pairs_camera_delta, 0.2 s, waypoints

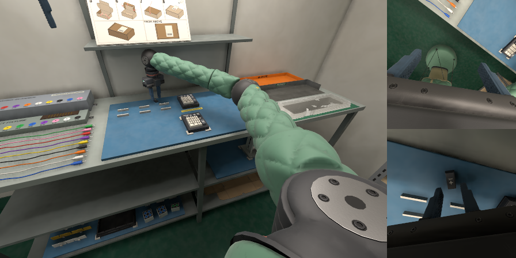R -217 -185 936, 0 80 60, 71 -42 57, 34. L -349 -205 313, -1 80 60, 77 -38 51, 110. Base. Camera 462, 1 -80 -60

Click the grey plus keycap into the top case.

R: position x=-7 y=-3 z=+9 rotation rx=+0.4 ry=+4.4 rz=+3.3 | L: position x=+1 y=+0 z=+0 rotation rx=-0.3 ry=+0.0 rz=+0.0 | base forward=-1 left=+0 turn_left=+0.0
